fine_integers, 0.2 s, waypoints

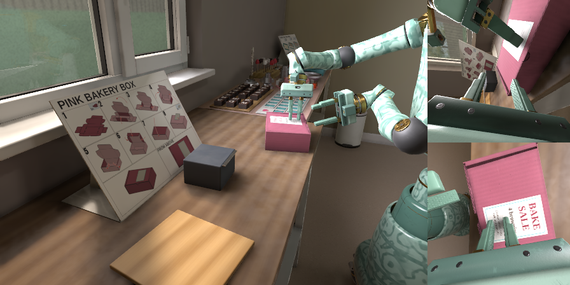R 533 -62 83, -1 34 -94, 100 3 0, 19. L 466 6 116, 94 20 -28, -28 -1 -96, 50. Base. Camera 617 1012 425, 19 -90 -39, -98 -20 0
53330,-6197,8316,-19959,-20653,-3558,1861,46567,581,11608,-14897,12677,-9000,5029,0,0,0

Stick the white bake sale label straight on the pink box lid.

53335,-6417,9959,-19948,-20608,-3444,2461,46618,563,11576,-14898,12674,-8989,5029,0,-15,2
